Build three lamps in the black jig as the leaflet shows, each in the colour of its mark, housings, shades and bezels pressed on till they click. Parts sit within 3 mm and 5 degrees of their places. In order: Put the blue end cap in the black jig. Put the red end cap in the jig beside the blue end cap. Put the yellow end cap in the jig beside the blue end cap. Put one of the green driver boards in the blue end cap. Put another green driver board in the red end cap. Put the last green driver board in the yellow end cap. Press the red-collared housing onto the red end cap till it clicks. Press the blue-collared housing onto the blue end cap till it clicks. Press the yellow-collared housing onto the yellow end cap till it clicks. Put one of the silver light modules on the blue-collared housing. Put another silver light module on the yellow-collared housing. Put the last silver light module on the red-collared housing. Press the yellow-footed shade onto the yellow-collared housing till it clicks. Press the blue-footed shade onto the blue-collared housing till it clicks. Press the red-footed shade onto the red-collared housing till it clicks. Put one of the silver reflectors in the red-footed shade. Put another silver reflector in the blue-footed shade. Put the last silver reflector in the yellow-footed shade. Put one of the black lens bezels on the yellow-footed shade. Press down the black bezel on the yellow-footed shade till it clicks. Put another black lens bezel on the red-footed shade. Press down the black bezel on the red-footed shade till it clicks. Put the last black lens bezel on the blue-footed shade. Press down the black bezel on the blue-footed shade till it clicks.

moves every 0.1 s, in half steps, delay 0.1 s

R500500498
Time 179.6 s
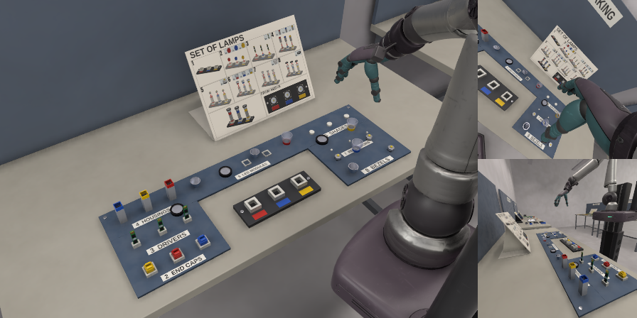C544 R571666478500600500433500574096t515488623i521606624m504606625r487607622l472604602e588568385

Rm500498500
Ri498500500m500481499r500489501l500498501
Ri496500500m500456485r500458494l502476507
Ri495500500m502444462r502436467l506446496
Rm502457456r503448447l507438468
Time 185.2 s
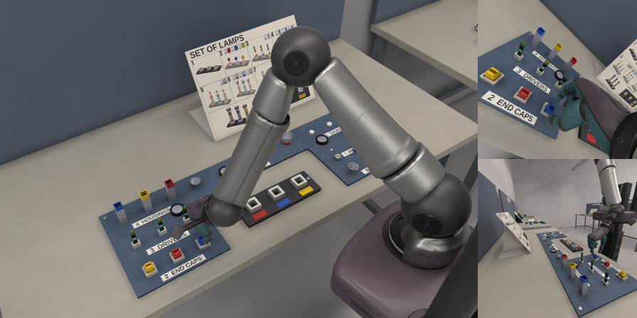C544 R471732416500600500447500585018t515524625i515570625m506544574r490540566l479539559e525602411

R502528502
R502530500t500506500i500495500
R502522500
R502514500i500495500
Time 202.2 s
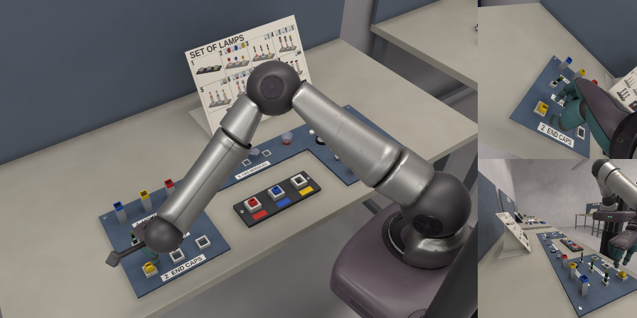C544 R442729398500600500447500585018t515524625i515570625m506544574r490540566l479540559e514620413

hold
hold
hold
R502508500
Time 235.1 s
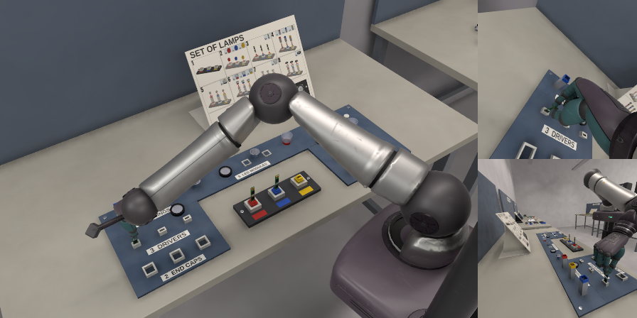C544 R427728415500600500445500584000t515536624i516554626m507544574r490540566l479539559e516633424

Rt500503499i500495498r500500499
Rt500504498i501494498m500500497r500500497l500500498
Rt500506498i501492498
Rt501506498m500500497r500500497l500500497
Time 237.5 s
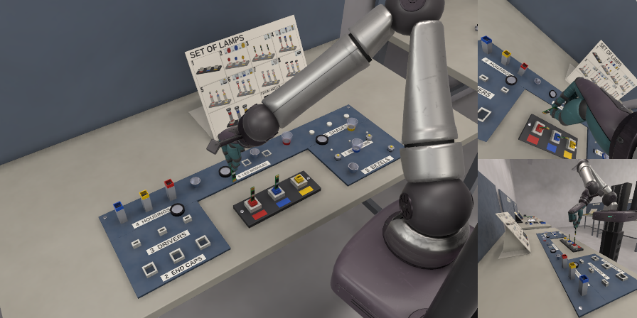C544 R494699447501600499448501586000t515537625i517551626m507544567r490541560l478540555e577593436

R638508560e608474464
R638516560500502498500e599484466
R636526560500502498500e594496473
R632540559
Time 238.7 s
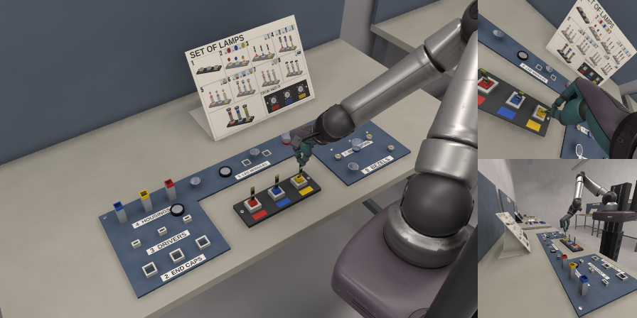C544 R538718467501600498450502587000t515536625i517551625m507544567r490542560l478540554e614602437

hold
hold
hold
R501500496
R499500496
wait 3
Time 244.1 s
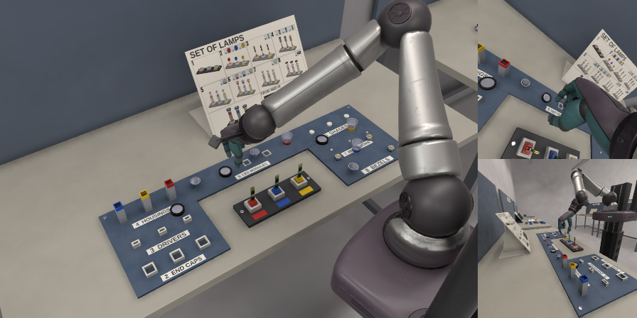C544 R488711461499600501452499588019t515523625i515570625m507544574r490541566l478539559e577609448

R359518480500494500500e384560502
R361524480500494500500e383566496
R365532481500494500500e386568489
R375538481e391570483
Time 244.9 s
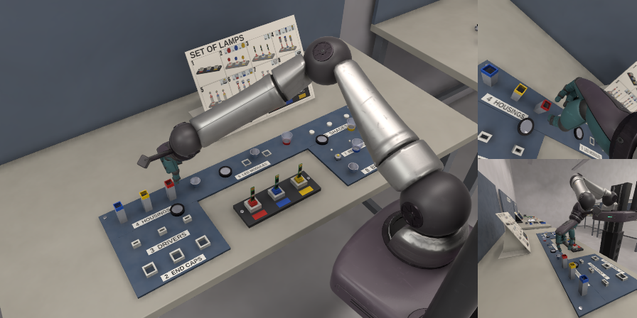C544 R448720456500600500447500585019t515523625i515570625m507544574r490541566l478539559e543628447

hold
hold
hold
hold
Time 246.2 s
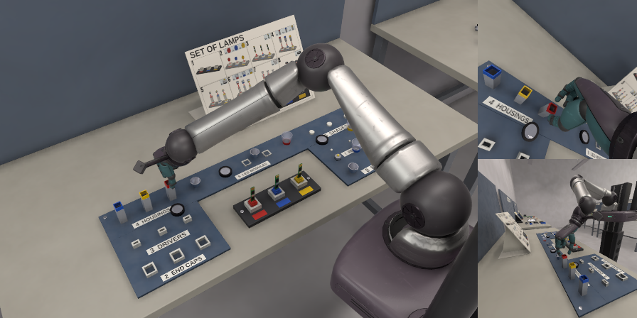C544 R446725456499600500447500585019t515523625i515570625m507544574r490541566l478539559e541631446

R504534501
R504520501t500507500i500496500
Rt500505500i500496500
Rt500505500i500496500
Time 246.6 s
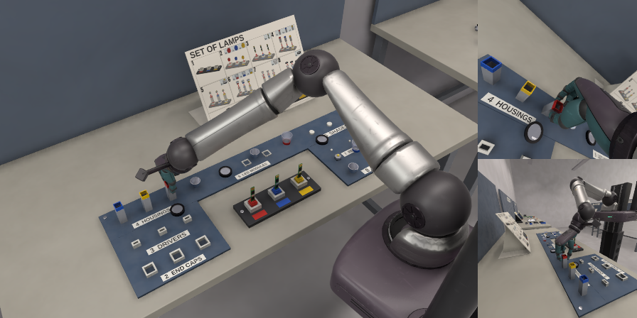C544 R446731456500600500447500585011t515530625i515566625m507544574r490541566l478539559e539634446

Rt500505500i500495500
Rt500505498i500495499
Rt501515494i502486495m500500498r500500498l501500498
Rt503525490i504477491m500500497r500500497
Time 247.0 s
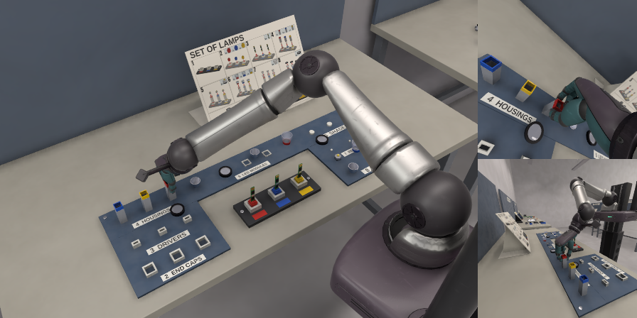C544 R446731456499600500447499585007t515532625i515564626m507544574r490541566l478539559e539634446

Rt503527489i505475489l501501497
R502498498m500500497r500500497
R502496498m500500497r500500497l501501498
R502486498t508524490i495476489m500500497l500500498e506500503
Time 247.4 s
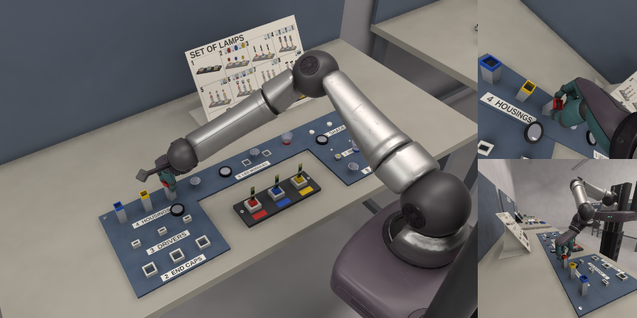C544 R446731457500600500447499585003t512535623i525562625m507544571r490540563l479540556e539634446

R502470498t512522491i492476489m500500497r500500497l500500498
R511444498t515522491m500500497l500500498
R521418497i502476490m500500497r500501497l500501498
R550406490e554430505
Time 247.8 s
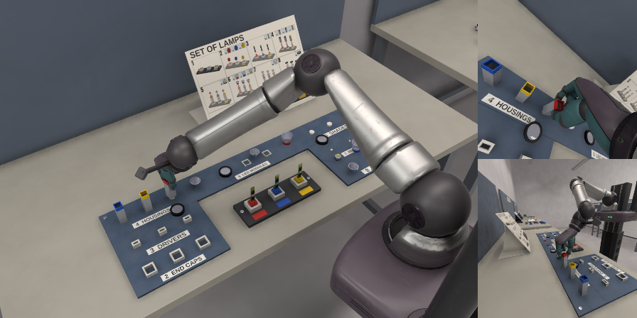C544 R446728456499600500447499585005t513534624i520562625m507544567r490540559l479540554e540633447

R580406485m500500497r500501498l500501498e576418507
R609418478502500500500t502527489i504477491m500501498r500501498e594414506
R626432477504500501500e603414501
R637448473504500501500e606418496
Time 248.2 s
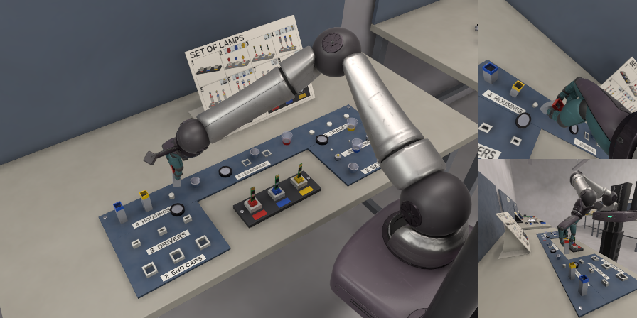C544 R456713454499600501447499585005t522534624i515562625m507544563r490542557l478541552e550620447

R643460472504500501500t498525489r499501499e609424490
R647470470
R647480470502500500500
R645490470502500500500t498525490i504475490r500501500
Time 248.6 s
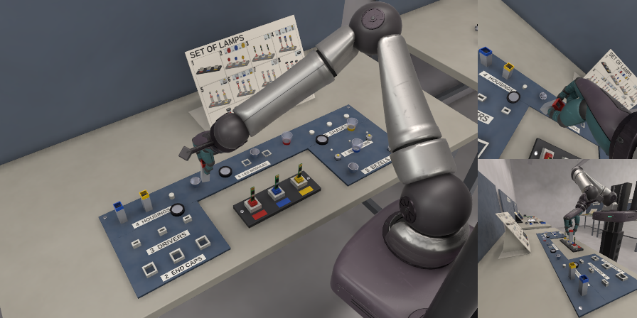C544 R477706450498600503447496585005t520534624i515563625m507545563r490542556l478541551e567608446

R639502471502500500500e595460478
R614516477
R584524482
R548522490500500500500
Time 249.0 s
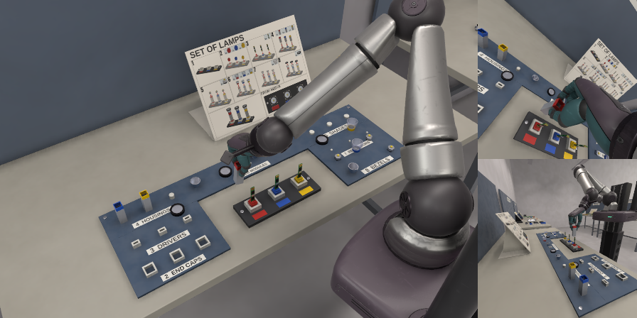C544 R498705446497600505447494585005t518534624i515563625m507545563r490543556l478541551e583600442

hold
hold
R505500497
hold
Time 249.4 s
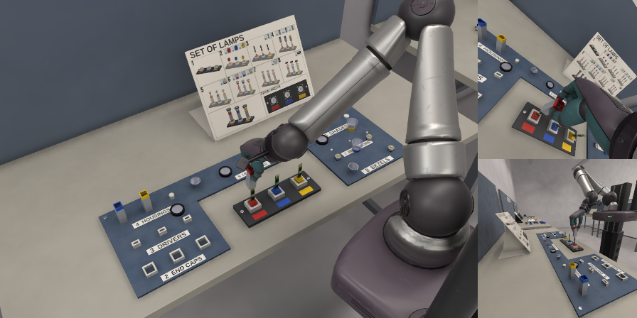C544 R504708445497600505447494585005t517534624i515563625m507545563r490543556l478541551e586601443

hold
R500504498501490494500t500525489i505474489
R500510500502480488500
R500520500502478486500
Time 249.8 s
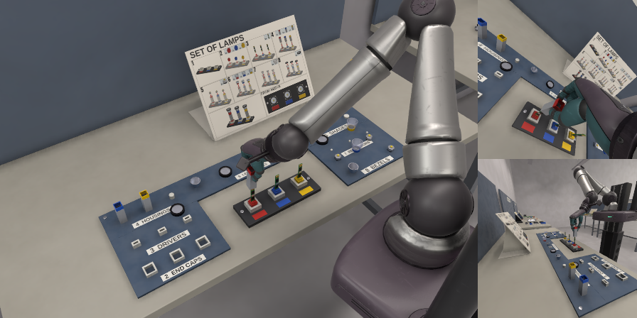C544 R505708445498600505446495584005t517534624i515563625m507545563r490543556l478541551e586600443

R500530498
R502544498501492494500
R502552498
R502554498
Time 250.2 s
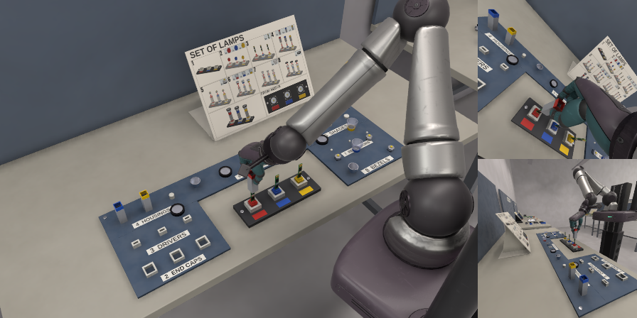C544 R504713445504600506438498579005t516534624i515563625m507545563r490543556l478541551e584602444

R502546498
R502532498
hold
hold
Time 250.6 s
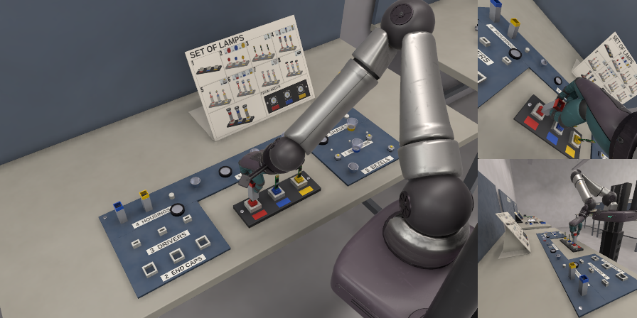C544 R505721445504600506438498578005t515534624i515563625m507545563r490543556l478541551e581609449

hold
hold
Rt501525490
hold
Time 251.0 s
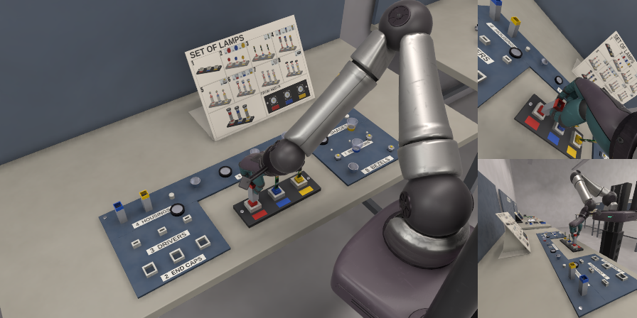C544 R505721445504600506438498578005t515534624i515563625m507545563r490543556l478541551e580610449

R500500498502506502500
R500502498501514504500
R500506498501518504500
R500510498501514504500
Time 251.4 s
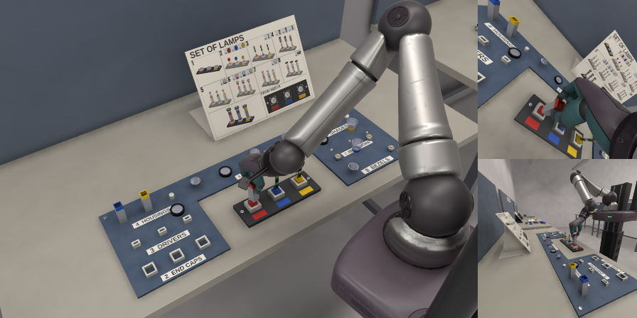C544 R505722445503600506440497580005t513534624i516563625m507545563r490543556l478541551e580611450

R500512498
R502514498t505525490
R502516498
R502520498
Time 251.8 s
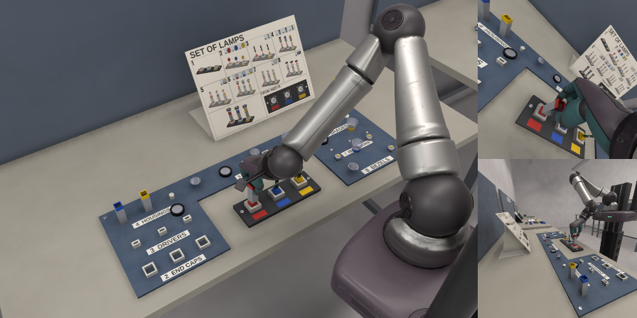C544 R504723445502600507445495583005t512534624i516563625m507545563r490543556l478541551e578613451

R502524498
R503528496t506525490i504475490
R503528496
hold
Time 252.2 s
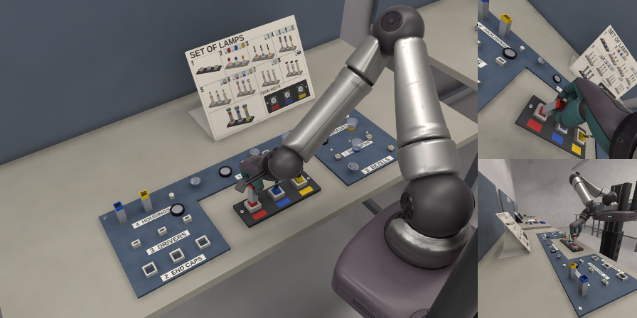C544 R504723445501600508445494583005t511535623i515563625m507545563r490543556l478541551e578614451

R502522498
R502512498
R502506498
R503506496
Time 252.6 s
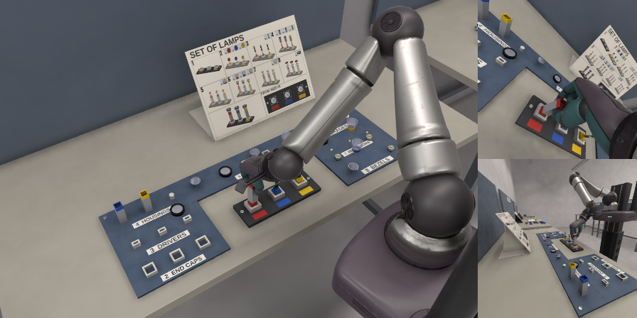C544 R504724445501600508445494583004t511536623i515564625m507545563r490543556l478541551e577614451

hold
hold
hold
R502496498
R502486498
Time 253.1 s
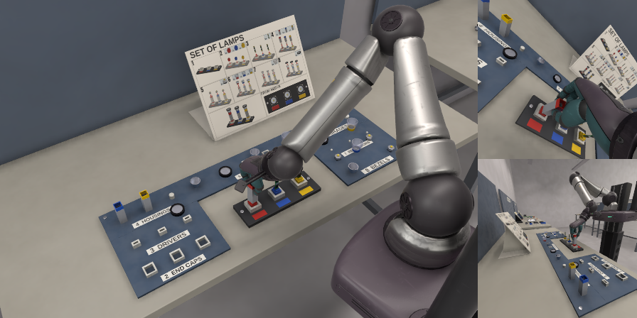C544 R504723445502600507445495583004t512535623i516564625m507545563r490543556l478541551e578613451

R502486498
hold
hold
R502496498
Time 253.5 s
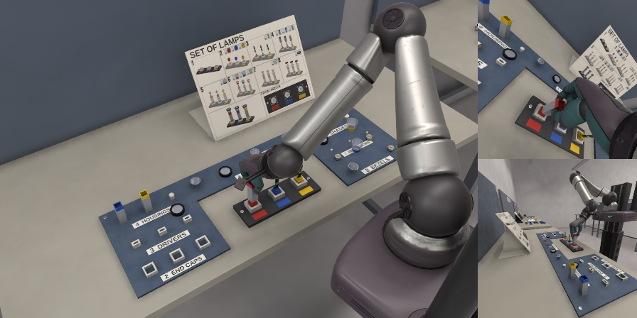C544 R504722445502600507445495583005t513535623i516564625m507545563r490543556l478541551e578612450

hold
R502498498
R502500498500502500500t504526489i504473489
R502500498502508500500t505527488i505472488
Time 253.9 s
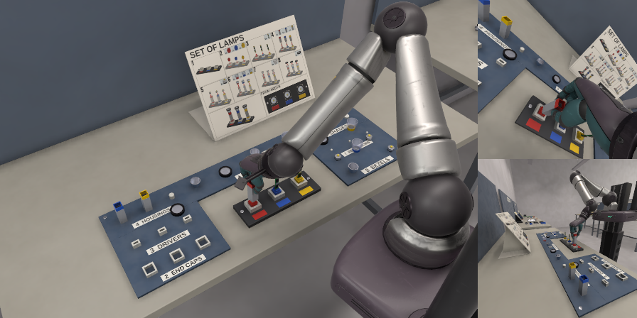C544 R504721445502600507445496583005t513535623i516564625m507545563r490543556l478541551e579611450

R500502498504516501500
R501504496506522501500
R499506496506524501500t508527489
R501508496t508528488
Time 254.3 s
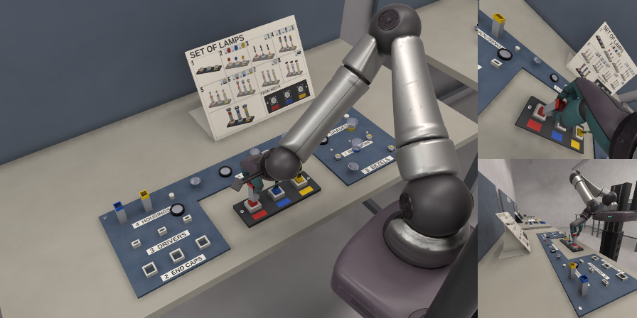C544 R504722445502600508452494588005t511534623i515563625m507545563r490543556l478541551e576612450

R500510498504510501500
R502512498
R502514498
R502518498e496522511
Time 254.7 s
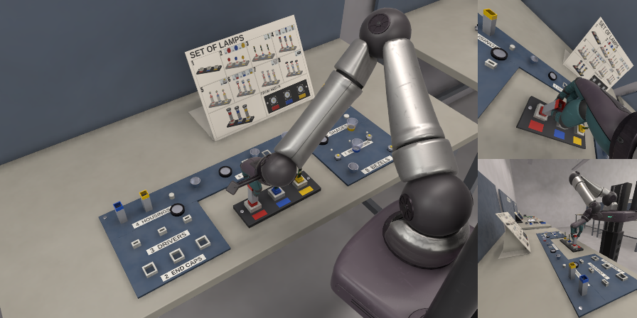C544 R504724445503599510458492590005t512534624i515563625m507545563r490543556l478541551e572615451

R502520498
R502520498
R502522498
hold
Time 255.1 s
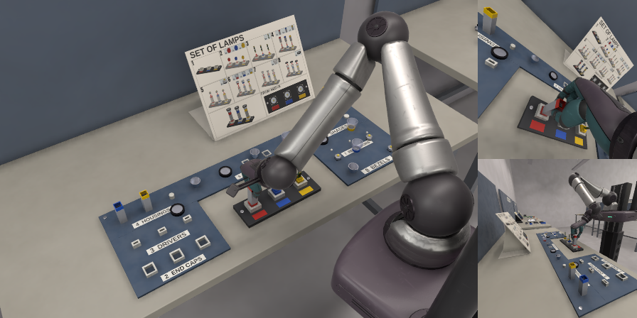C544 R504725444502599511458491590005t512535623i515563625m507545563r490543556l478541551e571617452

R504520501498500500500
R504506501
R504498499
R504496499
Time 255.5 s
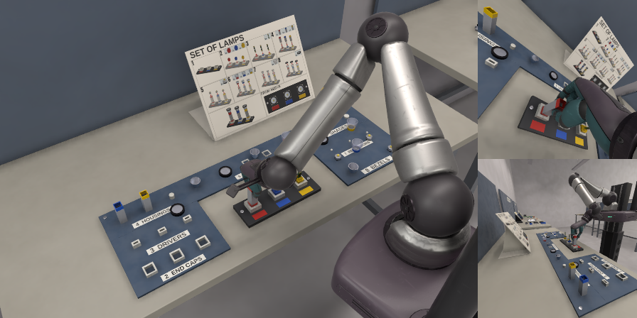C544 R504725444502599511458491590004t512535623i515564625m507545563r490543556l478541551e571617452

hold
hold
hold
Rt504521492i504479492
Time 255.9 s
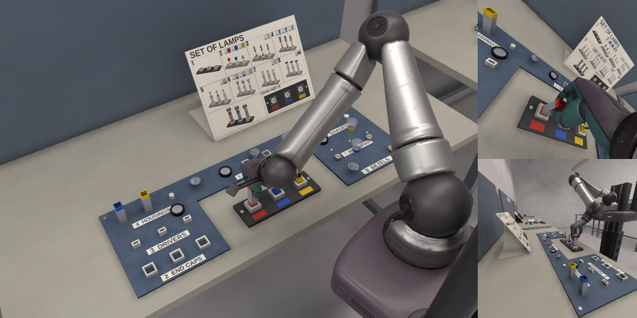C544 R504725444502599510458492590005t512535623i515564625m507545563r490543556l478541551e572616452

Rt501507498i501492498
Rt500499500i500501500
Rt500497500i500503500
Rt500496500i500505500
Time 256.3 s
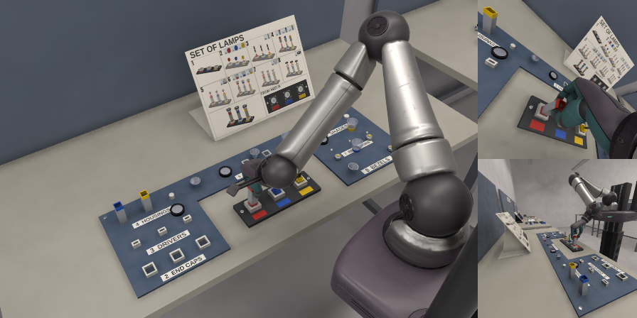C544 R504725444502599510458492590006t512534624i515565625m507545563r490543556l478541551e572616452

Rt502490500i500507500m500499505r500498503l500499501
Rm500498507r500497504l501498505
Rt503494501i500501500m500498508r500498507l500499504
R500496500m499500506l500499503
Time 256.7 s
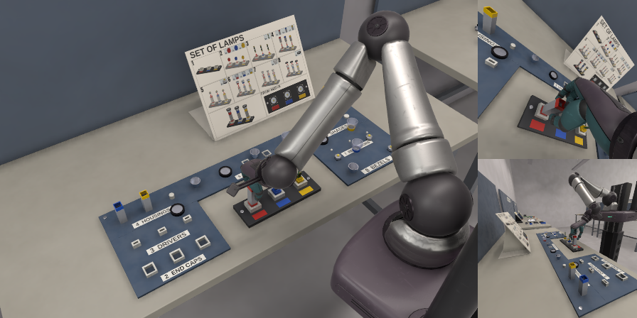C544 R504725444502599510458492590019t513524624i515572625m507543568r490541559l478540554e572616452

R500490500m499501504r500500503l500500502
R500480500m500500502r500500502
R502472498m500500502r500500502l501500502
R502464498r500500502
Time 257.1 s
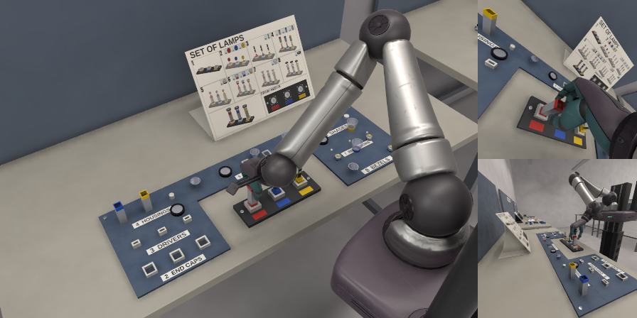C544 R504723445502599510458492590019t515523625i515571625m506543573r490540564l478540557e572616452

R502446498r500500502l500500502
R496428499l500500502
R470418497
R436420493498498500500e487462471
